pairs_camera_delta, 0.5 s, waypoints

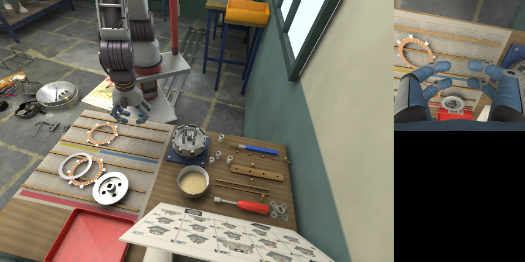R -236 -42 699, -9 66 75, 100 6 7, 27, tips 19 -21 131, 18 22 131, -18 22 131, -18 -21 131. Camera 626, 5 -63 -77

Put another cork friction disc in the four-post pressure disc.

position x=-187 y=+18 z=+55 rotation rx=-0.1 ry=+17.1 rz=+17.8 grip=+1 thumb thumb_x=+0 thumb_y=+0 thumb_z=+0 index index_x=+0 index_y=+0 index_z=+0 middle middle_x=+0 middle_y=+0 middle_z=+0 ring ring_x=+0 ring_y=+0 ring_z=+0
